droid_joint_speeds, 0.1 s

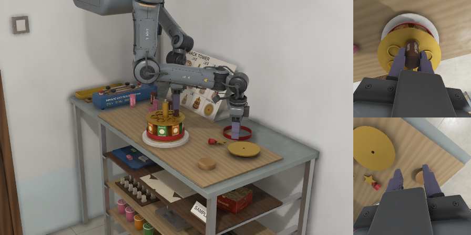R joints -7 -6 24 94 25 -84 -2, 333 -398 156, 0 0 -100, -73 -68 0, 42. L joints 60 -1 -116 82 -61 -26 144, 290 -42 171, 0 0 -100, -49 -87 0, 29. Torso joints 786. Base. Camera -849 -1689 935, 53 76 -38, 82 -57 1

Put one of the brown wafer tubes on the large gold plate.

[0.00, 0.00, 0.00, 0.00, 0.00, 0.00, 0.00, 0.56, -0.01, 0.00, -0.01, -0.03, 0.02, 0.01, -0.03, 0.71, -0.001, 0.000, 0.000, 0.00]
